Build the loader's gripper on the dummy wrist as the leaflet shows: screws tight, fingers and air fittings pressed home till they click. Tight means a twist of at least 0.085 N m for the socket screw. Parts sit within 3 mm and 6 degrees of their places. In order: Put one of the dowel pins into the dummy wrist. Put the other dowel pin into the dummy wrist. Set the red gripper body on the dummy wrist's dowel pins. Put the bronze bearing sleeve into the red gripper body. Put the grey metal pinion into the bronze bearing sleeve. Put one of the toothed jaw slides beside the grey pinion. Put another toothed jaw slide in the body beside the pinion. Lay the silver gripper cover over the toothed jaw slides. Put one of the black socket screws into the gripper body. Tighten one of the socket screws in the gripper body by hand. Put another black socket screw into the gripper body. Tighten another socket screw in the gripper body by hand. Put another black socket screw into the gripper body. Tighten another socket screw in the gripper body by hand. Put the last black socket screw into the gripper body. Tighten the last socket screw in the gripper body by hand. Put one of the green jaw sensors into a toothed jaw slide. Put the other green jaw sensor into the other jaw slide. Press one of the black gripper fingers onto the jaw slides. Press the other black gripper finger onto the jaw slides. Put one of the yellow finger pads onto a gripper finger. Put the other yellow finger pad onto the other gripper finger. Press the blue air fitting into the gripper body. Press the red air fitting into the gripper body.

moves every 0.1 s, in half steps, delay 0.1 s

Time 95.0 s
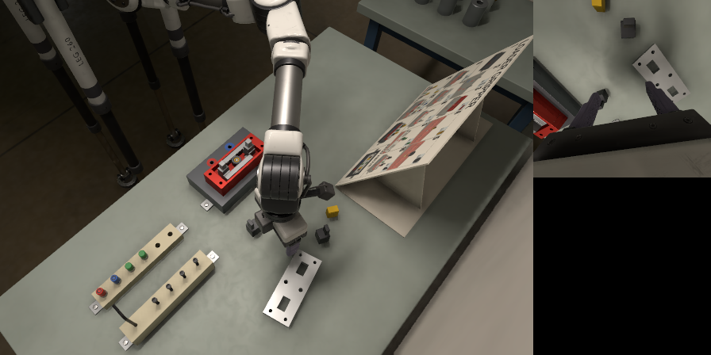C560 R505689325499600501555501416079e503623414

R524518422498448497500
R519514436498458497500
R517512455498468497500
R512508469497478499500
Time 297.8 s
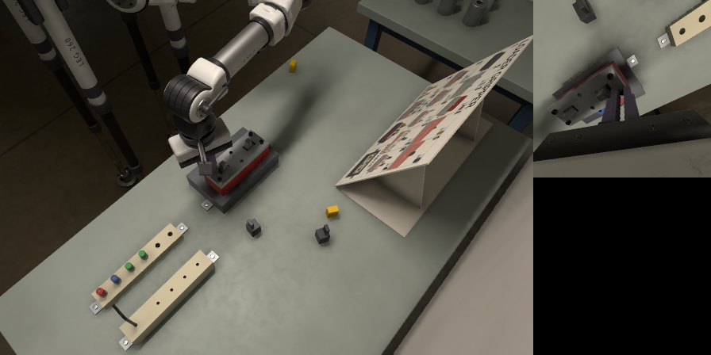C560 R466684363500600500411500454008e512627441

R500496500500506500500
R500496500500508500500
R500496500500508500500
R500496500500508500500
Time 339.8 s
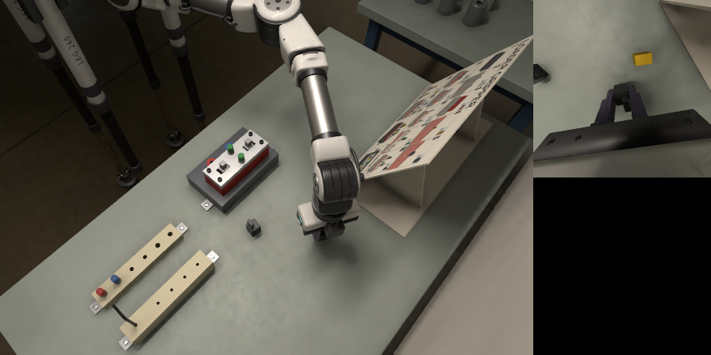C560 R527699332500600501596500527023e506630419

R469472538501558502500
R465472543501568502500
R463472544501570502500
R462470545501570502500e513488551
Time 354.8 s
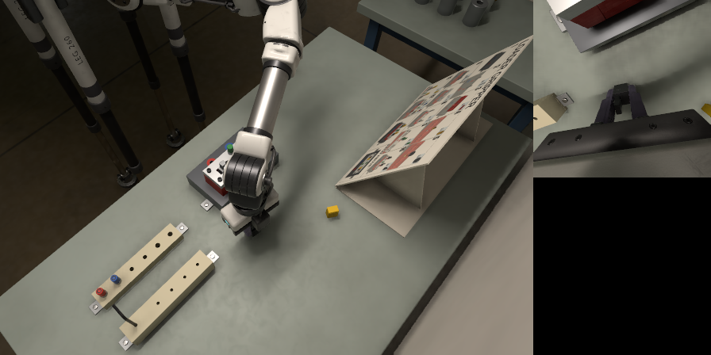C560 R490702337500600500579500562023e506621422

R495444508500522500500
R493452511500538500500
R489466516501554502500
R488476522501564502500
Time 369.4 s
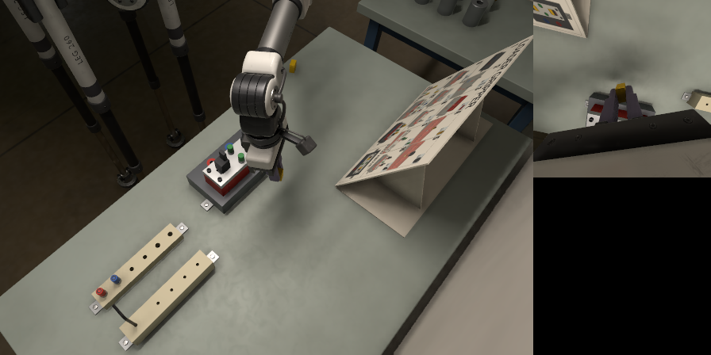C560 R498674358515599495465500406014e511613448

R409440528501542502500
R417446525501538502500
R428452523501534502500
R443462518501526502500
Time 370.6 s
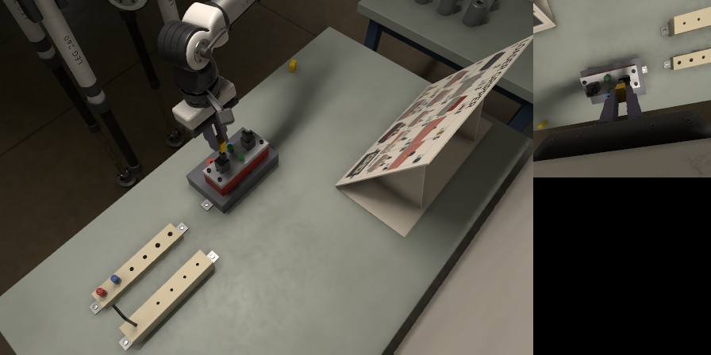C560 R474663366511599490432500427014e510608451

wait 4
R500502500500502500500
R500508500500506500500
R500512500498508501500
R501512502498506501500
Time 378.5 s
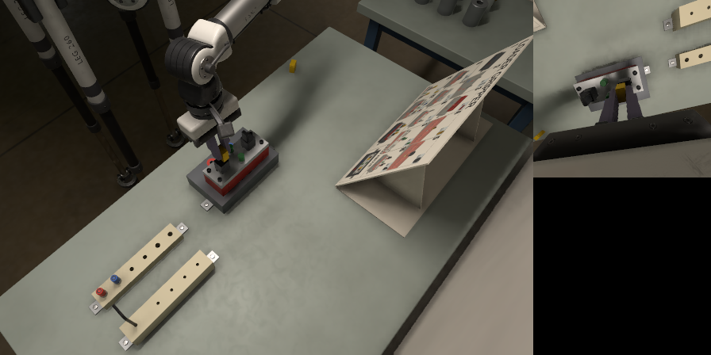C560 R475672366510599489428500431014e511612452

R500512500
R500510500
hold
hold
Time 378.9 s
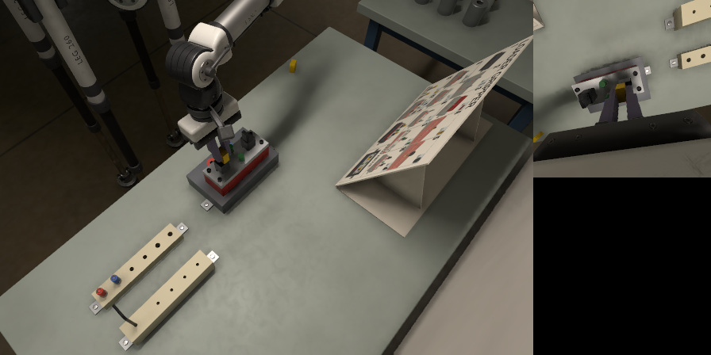C560 R475673366511599489428500431014e511613452

R500500500500500500500
hold
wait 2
R500500500500500500510
hold
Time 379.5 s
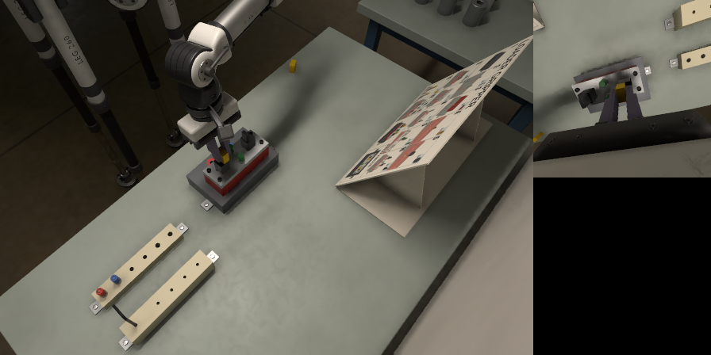C560 R475673366511599489428500431014e511613452

hold
hold
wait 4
R500490500501500502500
R500476500
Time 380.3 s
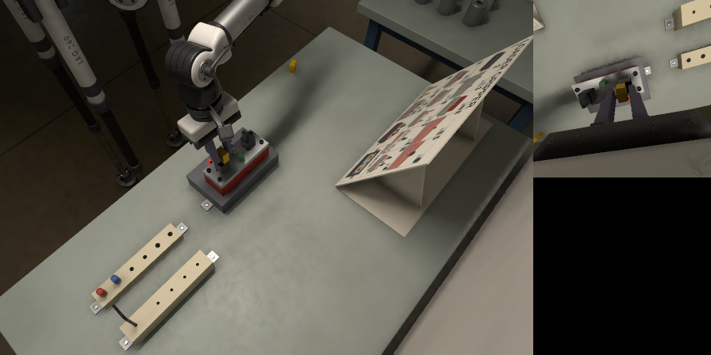C560 R475673366511599489428500431024e511613452

R501458502501498502500
R503448505500496500516
R507454512500492500500
R510468520500488500500
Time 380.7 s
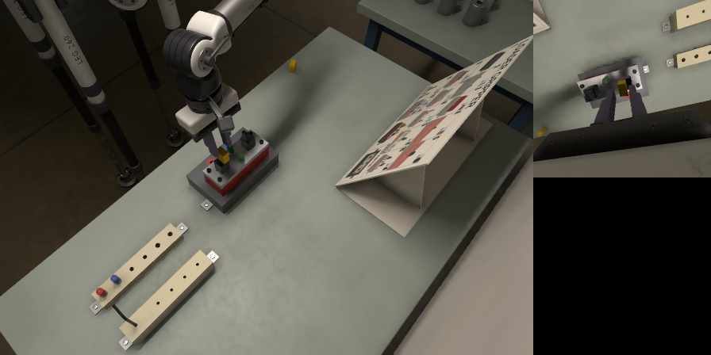C560 R475665366510599489429500429026e510609453

R513482529501480502500
R517494539501474502500
R524508558502462503500
R533520576502450503500
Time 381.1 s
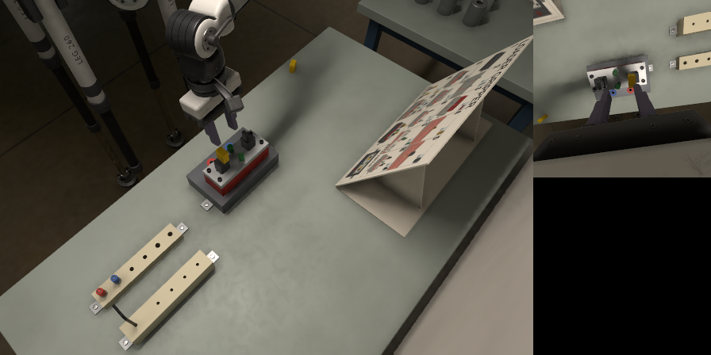C560 R478662373511599491441500420040e509607462

R541530592502442503500
R543532600502436503500
R544534602503434505500
R544534602501434506500
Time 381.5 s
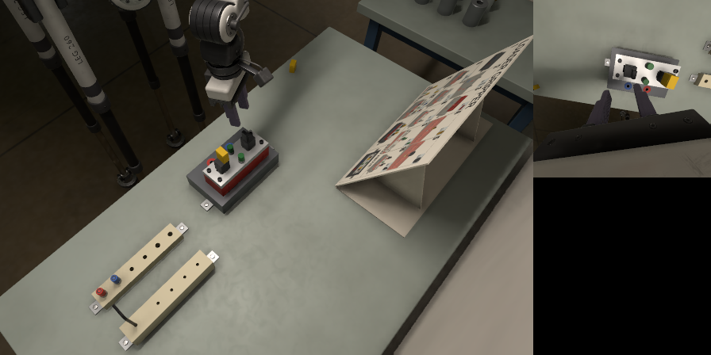C560 R486667392511599497478499402040e506609482

R544534602500434504500
R542532603500434504500
R541532601500434504500
R543532600500434504500
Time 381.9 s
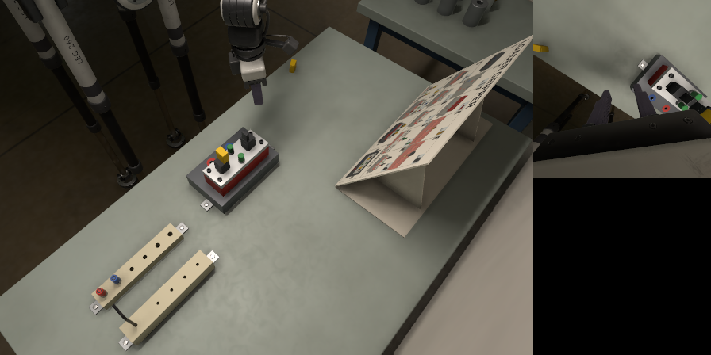C560 R494673410508600501519499402040e499611499

R543534600499434503500
R543534600498434504500
R541534601498434504500
R543532600498434504500
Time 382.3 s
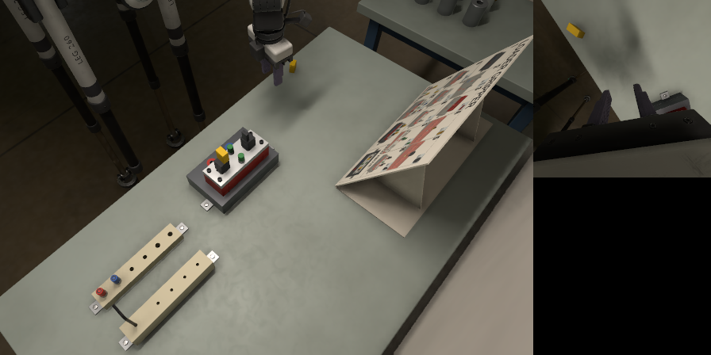C560 R502680430504600502561500421040e486615517

R543532596499436503500
R539530591498440501500e439524547
R534526578498448501500
R528522565498458501500
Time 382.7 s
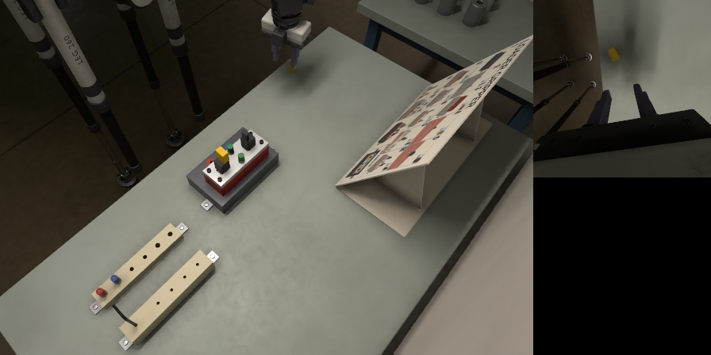C560 R512687451500600501591500459040e469620531

R519516547498470501500
R514510531499480498500
R507504515499490498500
R503502505500496500500
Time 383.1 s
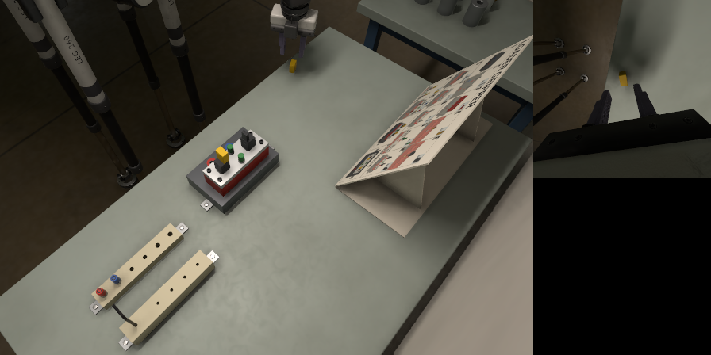C560 R516690460500600500598500478040e465621534

hold
R500500500
hold
hold
hold
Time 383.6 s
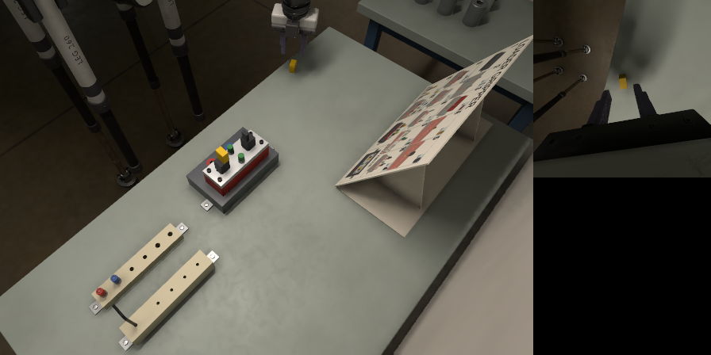C560 R516690460500600500598500479040e465621534

R500510500500504500500
R502522499500508500500
R502534499500512500500
R503540498500512500500
R502542499500510500500
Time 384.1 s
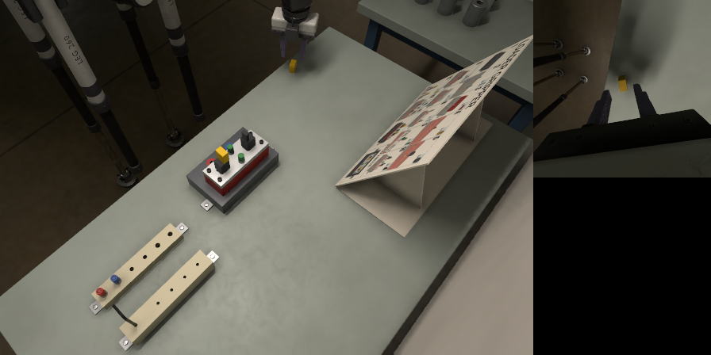C560 R516694460500600500597500474040e465623534

R502536499
R500530500
R500522500
R500512500
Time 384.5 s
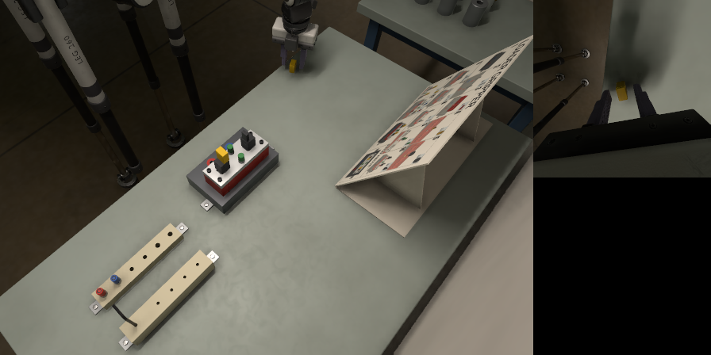C560 R516701460500600500595500470040e467627534

R500504500
hold
R500500500500502500460
R500500500
hold
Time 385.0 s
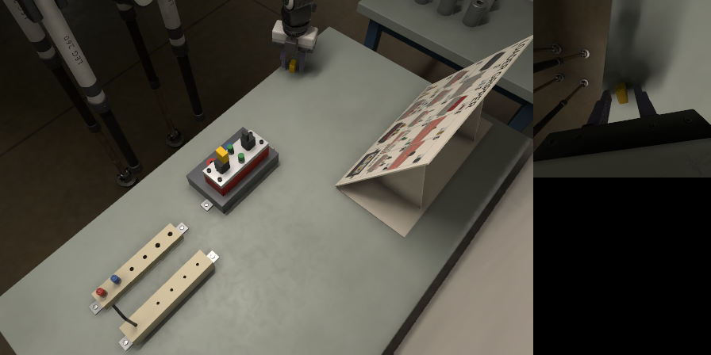C560 R516703460500600500595500470040e467628533

hold
hold
hold
hold
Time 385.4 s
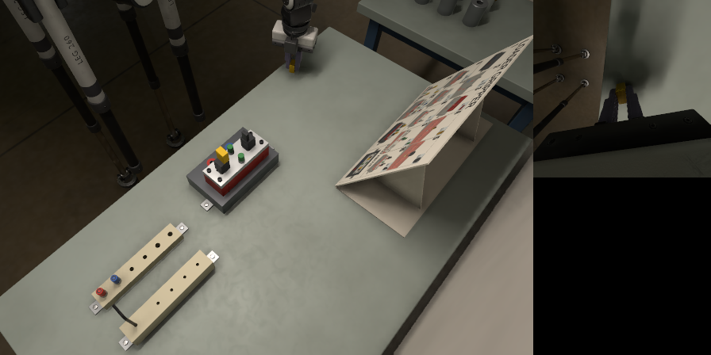C560 R516703460500600500595500469014e467628533

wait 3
R499486498
R498474497500502500500
R495468489500508500500
R493468476500516500500
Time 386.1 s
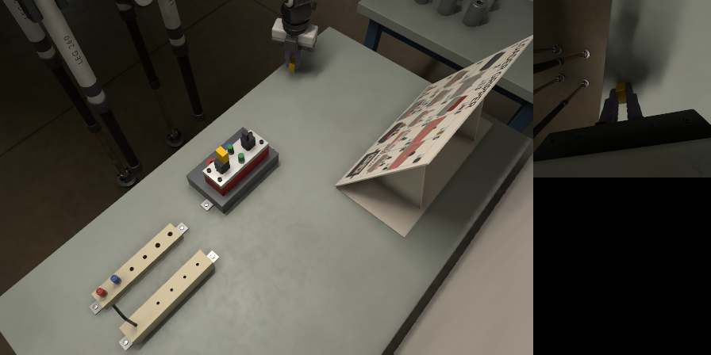C560 R516700459500600500595500468014e467625533

R484466456500532500500
R477464436500546500500
R470460417500558500500
R467456408500564500500
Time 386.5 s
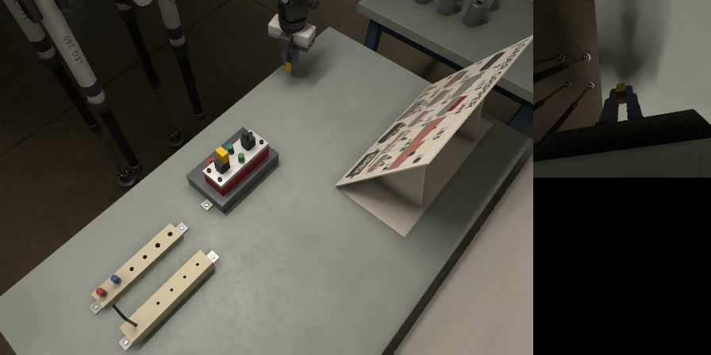C560 R512693450500600500584500446014e474621528

R466454403500566500500e567488445
R465454404498568501500
R465454404498568501500
R465454404500568500500
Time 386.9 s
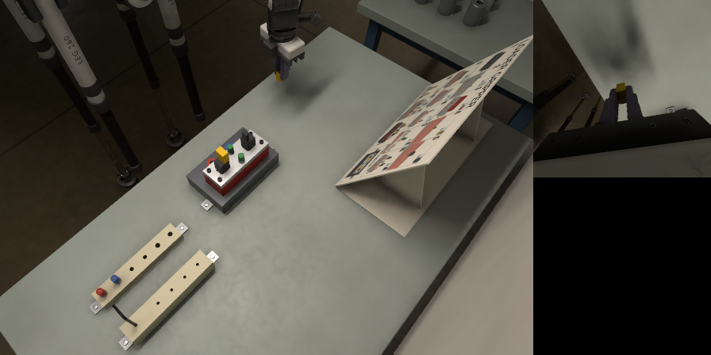C560 R506685433500600500556500417014e484619520

R466454403500568500500
R466454403501568502500
R466454403498568501500
R466454403500568500500
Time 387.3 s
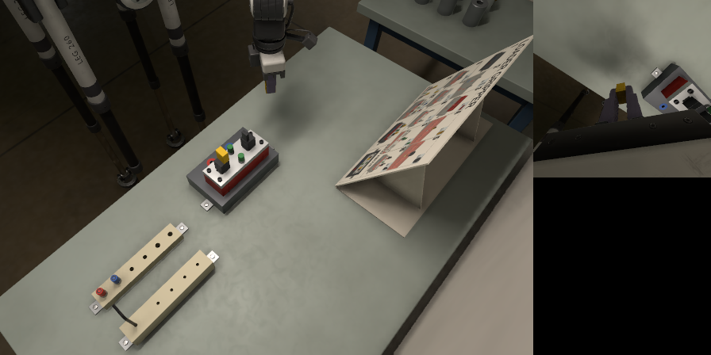C560 R499675414500600500511500401014e497615503

R465454404500566500500
R466454406500566500500
R470458413498560501500
R472464423498554501500
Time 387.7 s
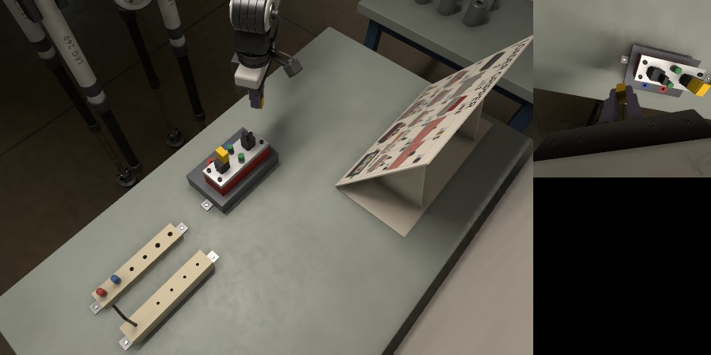C560 R492666394500600501464501407014e506612483

R478472438500544500500
R483482454500534500500
R488494470500522500500
R492506479498514501500
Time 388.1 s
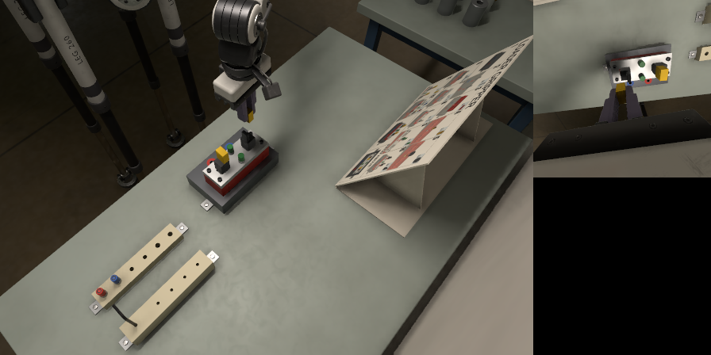C560 R487660381500600501436501423014e509610468

R496518490
R500522496500502500500
R499516498
hold
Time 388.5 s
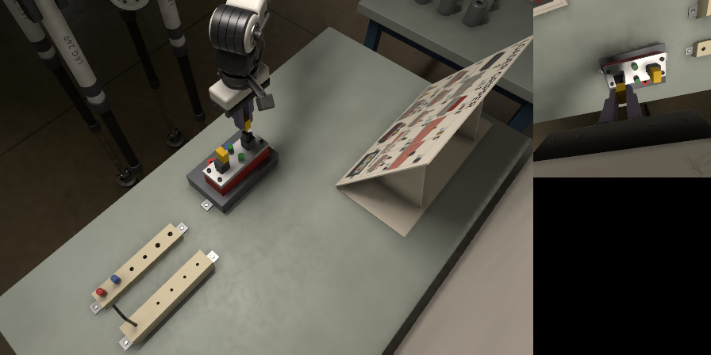C560 R486663379500600500432500427014e510612465

hold
R501500502
hold
hold
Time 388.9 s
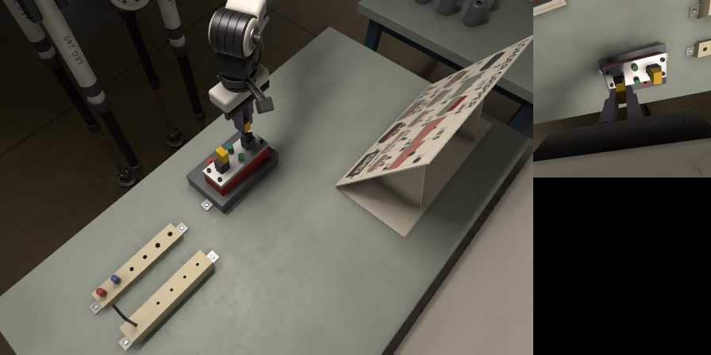C560 R486663378500600500432500427014e510612465

hold
R500502500
R500506500500502500500
R500510500
R501512502
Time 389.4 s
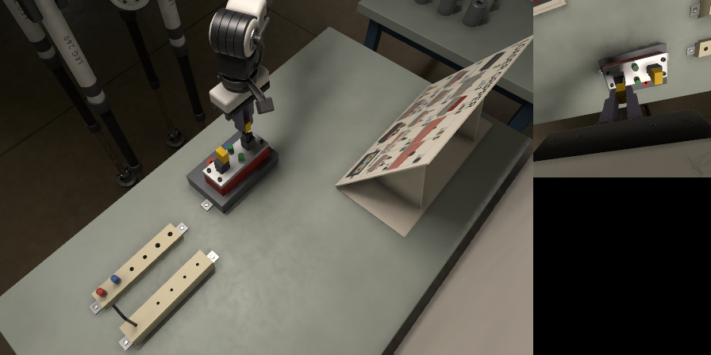C560 R486664379500600500431500428014e510613465

R501512502
R500512500
R500512500
R500512500
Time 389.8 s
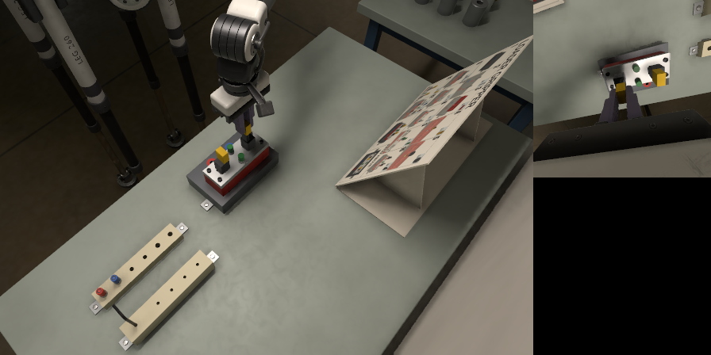C560 R486667379500600500431500428014e511614465

R500512500
R500512500
R500514500
R500512500
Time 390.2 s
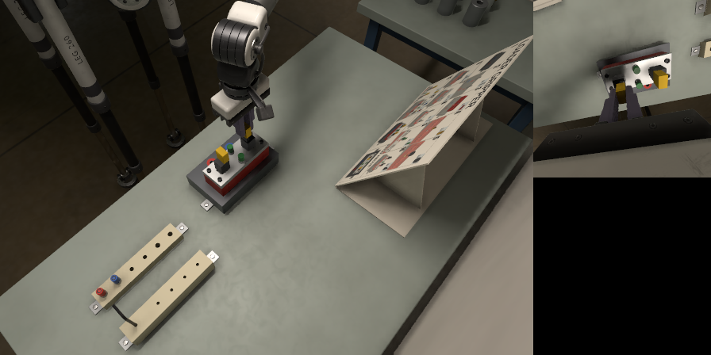C560 R486669379500600500431500428014e511615465

R500512500
R500512500
R501512502
R501512502
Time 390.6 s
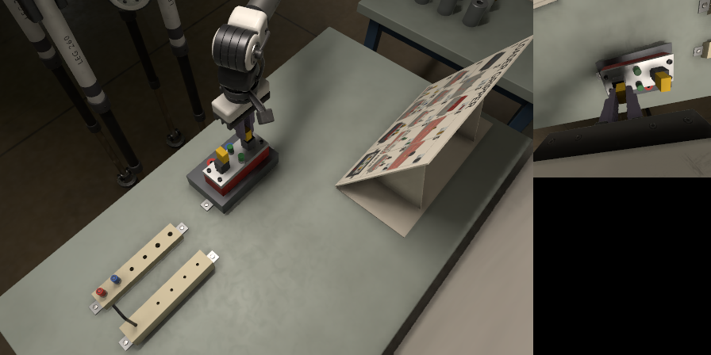C560 R486671379500600500431500428014e511616465

R500512500
R500512500
R500508500
R500506500
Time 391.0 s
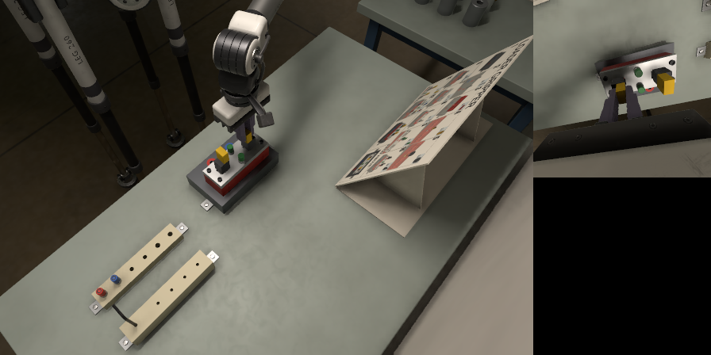C560 R486673379500600500431500428014e511617465

hold
hold
R500500500
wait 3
R500500500500500500510
hold
hold
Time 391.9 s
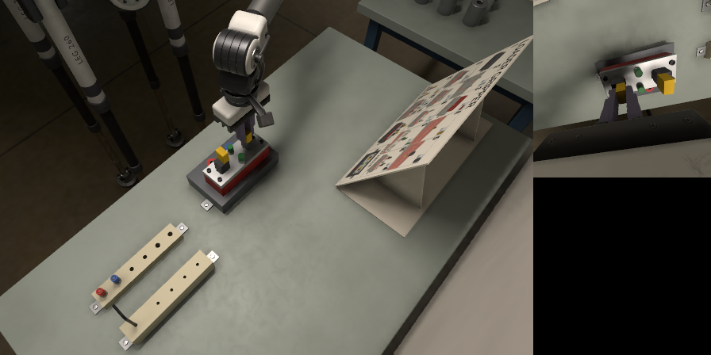C560 R486673379500600500431500428014e511617465

hold
hold
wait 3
R500488500
R500472500
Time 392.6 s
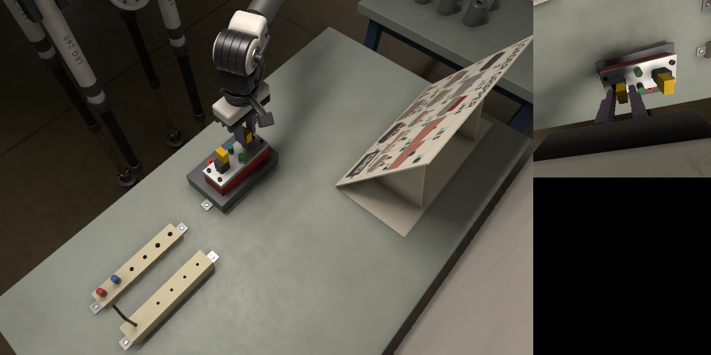C560 R486673379500600500431500428024e511617465

R498454497
R494448494500500500504
R490454487
R484466482
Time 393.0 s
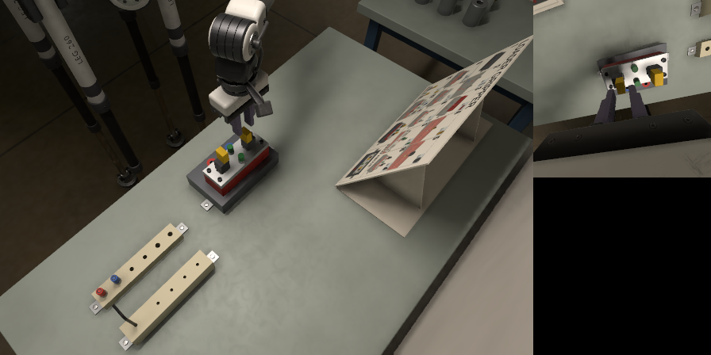C560 R486664378500600500431500428024e511614465

R476482472
R464494461
R449508444
R435516429
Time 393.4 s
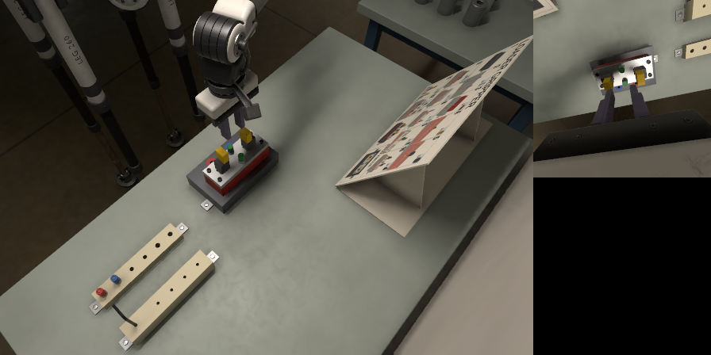C560 R478661370500600500431500428028e510610454

R426522419
R421524414
R421524414499498498500
R421524414
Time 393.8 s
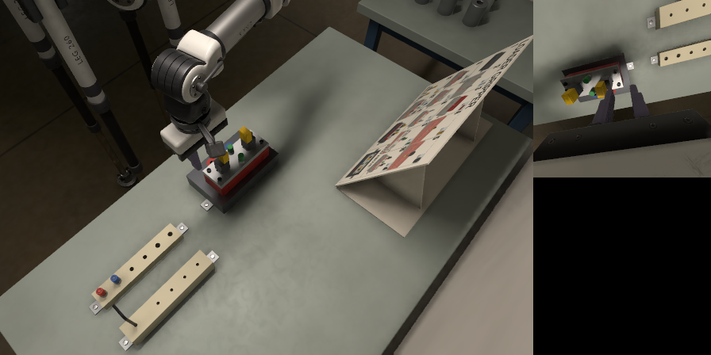C560 R465665355500600501431500428028e509610437

R421524414
R421524414
R420522413
R420524413
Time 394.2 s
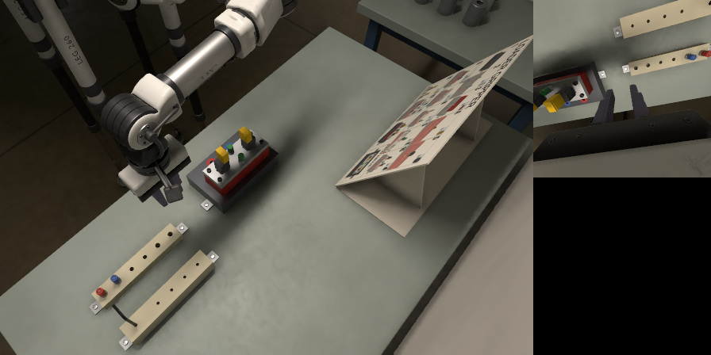C560 R447671336500600501432501427028e498612410

R421524414
R423524416497498499500
R426522419
R432520424
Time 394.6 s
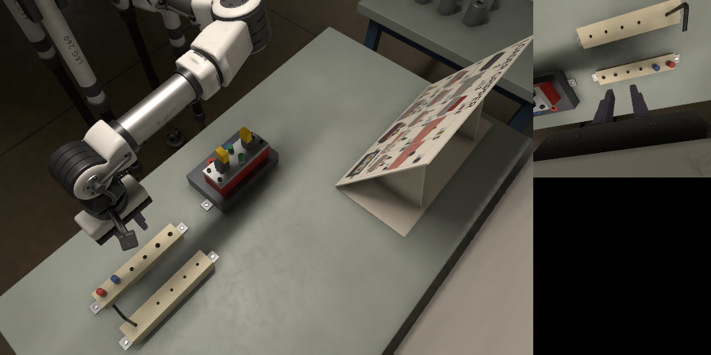C560 R431675319500600500432501426028e485615391

R445518438
R456516452
R471520468
R483528480
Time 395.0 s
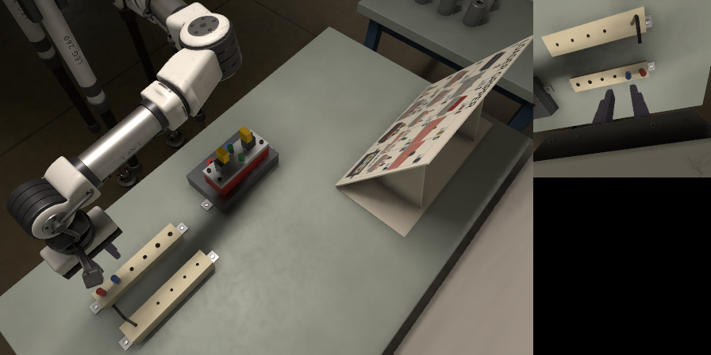C560 R422678309500600500432500426028e476617383

R494532490
R497530495
R499518498
hold
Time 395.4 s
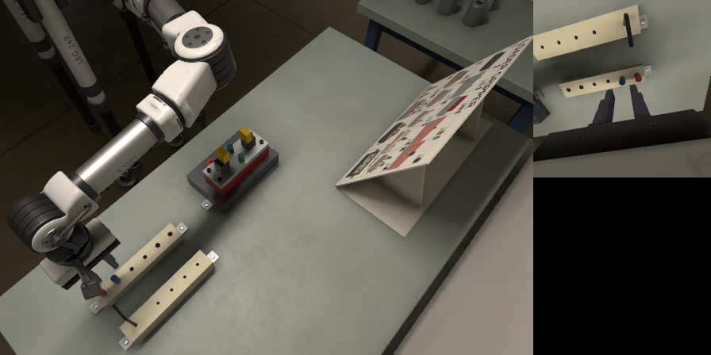C560 R421684307500600500432500426028e473621380

hold
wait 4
R500510500
R500522500
R500534500
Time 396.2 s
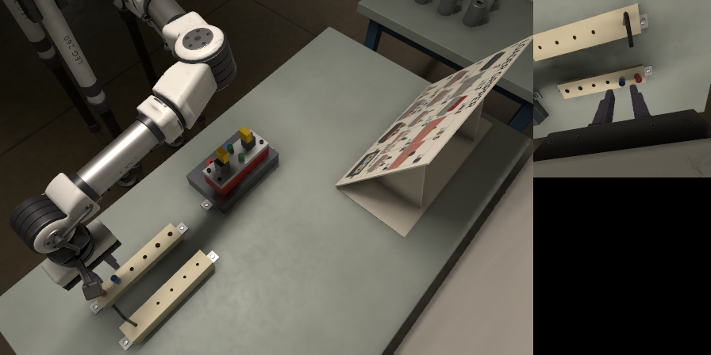C560 R421687307500600500432500426028e473622380

R500540500
R498540501
R498536501
R500530500
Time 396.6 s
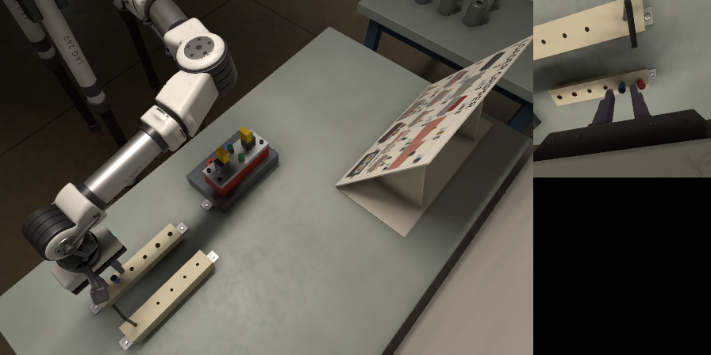C560 R421694307500600500432500426028e473626380

R500522500
R500512500
hold
hold
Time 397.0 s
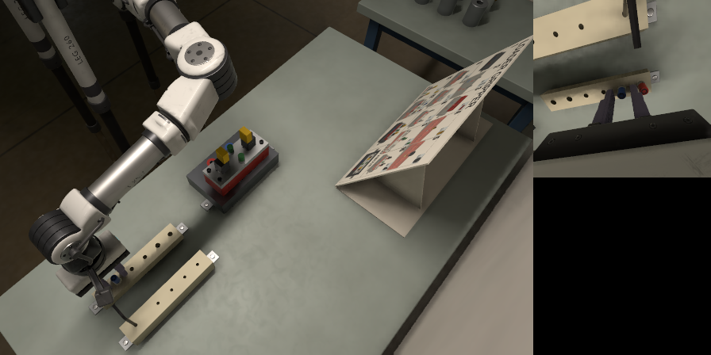C560 R421697307500600500433500426028e473627380

R500500500500500500472
hold
hold
hold
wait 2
